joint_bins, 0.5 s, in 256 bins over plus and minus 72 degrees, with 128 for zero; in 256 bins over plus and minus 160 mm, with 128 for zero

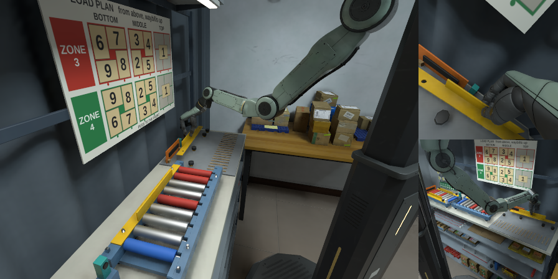R joints -22 32 64 19 -65 -33, 688 329 929, -1 0 -100, 62 78 -1, 0, tips 20 46 148, 30 63 150, 8 63 149, -13 49 71. Torso joints 770. Base. Camera -343 676 1385, 83 -38 -41, -41 -91 2

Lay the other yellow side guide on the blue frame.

117 113 168 124 102 142 0 128 128 128 128 128 128 128 128 128 128 130 126 128 128 128 128
